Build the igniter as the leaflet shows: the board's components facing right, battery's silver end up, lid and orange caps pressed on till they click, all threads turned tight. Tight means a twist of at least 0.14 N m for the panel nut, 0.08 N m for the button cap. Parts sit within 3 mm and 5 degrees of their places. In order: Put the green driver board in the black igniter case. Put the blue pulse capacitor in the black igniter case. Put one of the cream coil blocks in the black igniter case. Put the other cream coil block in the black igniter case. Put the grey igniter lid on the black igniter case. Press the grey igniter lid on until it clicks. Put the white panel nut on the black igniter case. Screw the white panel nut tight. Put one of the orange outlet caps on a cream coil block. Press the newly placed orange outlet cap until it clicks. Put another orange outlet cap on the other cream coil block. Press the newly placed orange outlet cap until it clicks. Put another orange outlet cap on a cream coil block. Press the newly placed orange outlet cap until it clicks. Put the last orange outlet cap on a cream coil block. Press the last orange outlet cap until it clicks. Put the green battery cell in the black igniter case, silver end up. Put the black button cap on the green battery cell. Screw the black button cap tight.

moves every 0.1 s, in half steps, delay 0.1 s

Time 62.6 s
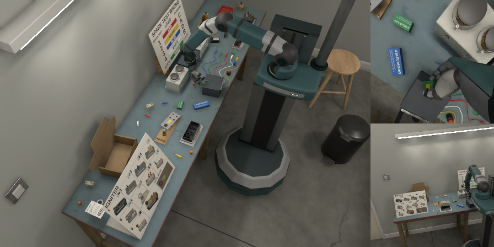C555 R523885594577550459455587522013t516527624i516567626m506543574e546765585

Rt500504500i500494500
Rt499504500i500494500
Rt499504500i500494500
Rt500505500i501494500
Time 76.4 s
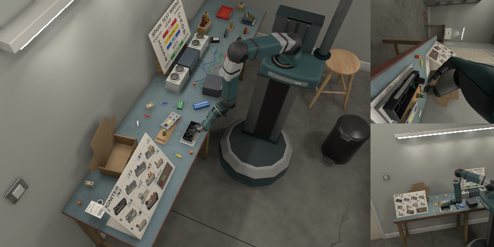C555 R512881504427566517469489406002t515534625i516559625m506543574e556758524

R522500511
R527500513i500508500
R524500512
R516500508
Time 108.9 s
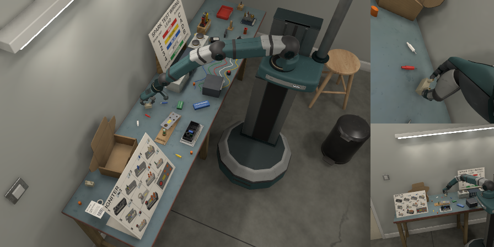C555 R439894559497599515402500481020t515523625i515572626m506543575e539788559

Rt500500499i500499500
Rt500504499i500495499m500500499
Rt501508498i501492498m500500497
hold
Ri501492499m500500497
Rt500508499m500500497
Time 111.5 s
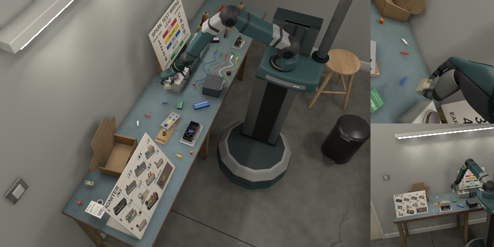C555 R475865578498599515400499494019t515524624i515571626m506545564e551739568

R598484557501514497500
R599492559501514497500
R601496559499516498500
R601498559499518498500
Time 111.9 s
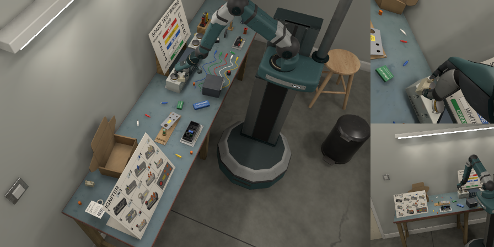C555 R496863589500599515400499505019t515524624i515571626m506545564e558729575

R601498559499518498500
R602496560501520497500
R602496560501522497500
R601496559500522500500
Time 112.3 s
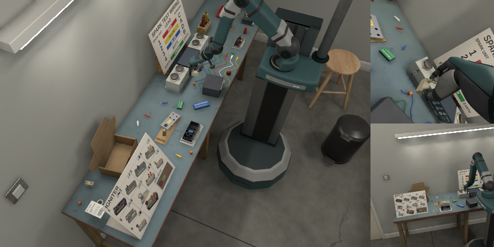C555 R517862601503599515402500520019t515524624i515571626m506545564e566724582

R601498559502524499500
R598498557502524499500
R585498552501522497500
R567498542499518498500
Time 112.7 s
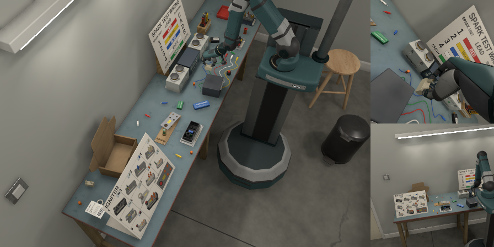C555 R537861611505599514407500536019t515524624i515571626m506545564e573722590

R538498526500512500500
R515500511
R504500505
Rt502508498m500501499
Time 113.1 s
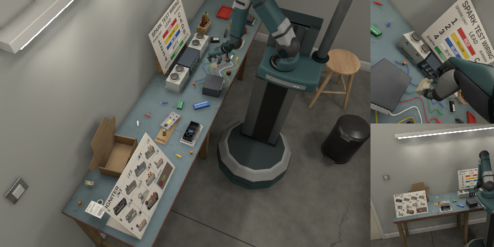C555 R541861614506599514409500541019t515524624i515571626m506545564e575721593

hold
hold
R501500502
hold
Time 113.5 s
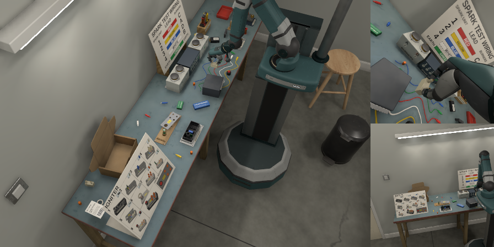C555 R542861615506599514409500541019t516524624i515571626m506546563e575721593

hold
Rt500507499
hold
hold
B502500500
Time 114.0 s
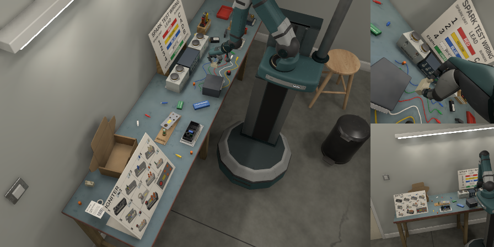C555 R542861615506599514409500541019t516524624i515571626m506546563e575721593

B509500500
B520500500
B531500500
B540500500
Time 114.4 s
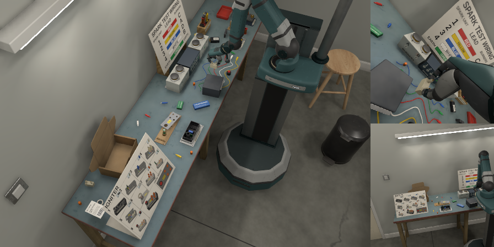C555 R539861610506599514409500541019t516524624i515571626m506546563e572721586

B549500500
B556500500
B562500500
B566500500
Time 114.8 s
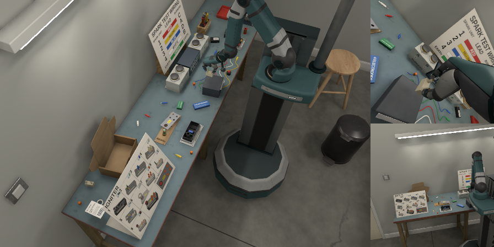C555 R531861590506599514409500541019t516524624i515571626m506546563e562721565

B568500499
B569500499
B568500500
B566500500
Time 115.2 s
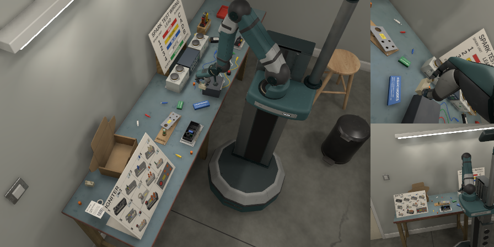C555 R519861564506599514409500541019t516524624i515571626m506546563e550721538

Rt499507499i501492498 B562500500
B556500500
B548500500
B539500500
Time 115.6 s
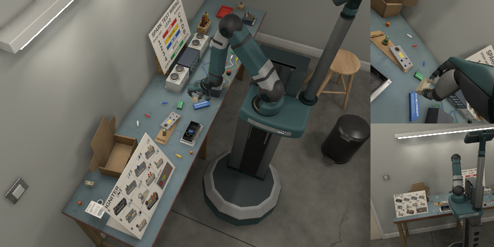C555 R508861540506599514409500541020t515523625i516570625m506546563e541721516

B530500500
B520500500
B510500500
Rt501509498
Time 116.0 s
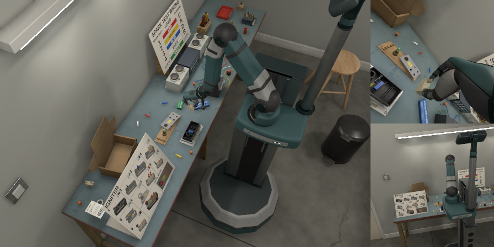C555 R504861530506599514409500541020t515523625i516570625m506546563e537721508

hold
hold
hold
hold
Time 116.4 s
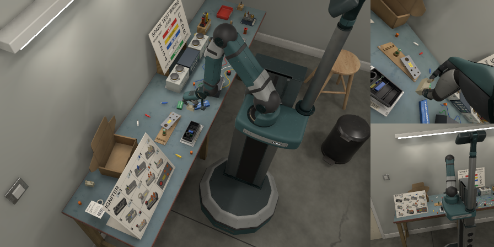C555 R504861530506599514409500541019t515524624i516571625m506546563e537721508

hold
R508524488
R516550474497498499500
R523572465497498497500
